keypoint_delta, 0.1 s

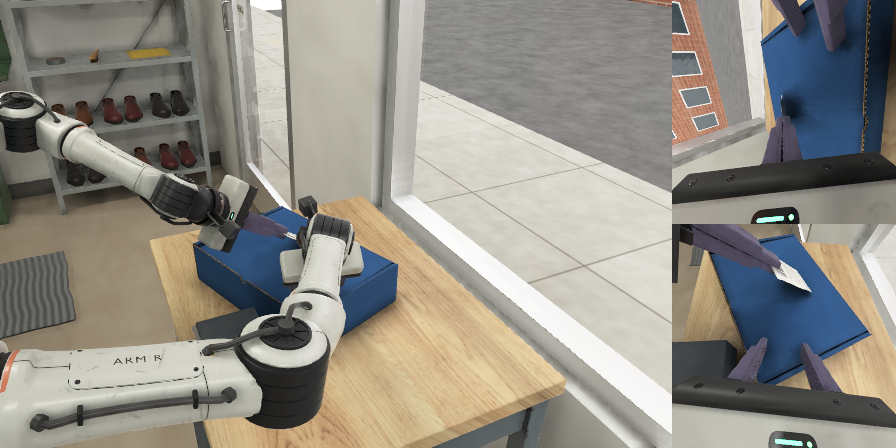R -44 609 838, -12 79 60, 98 -1 21, 63. L -116 555 959, 58 59 57, -42 81 -41, 0. Base. Camera 1513, 0 49 87, 100 0 0

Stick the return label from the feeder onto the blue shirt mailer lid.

R500507501494499498503501501 L495522494501496502497503499 B500500500
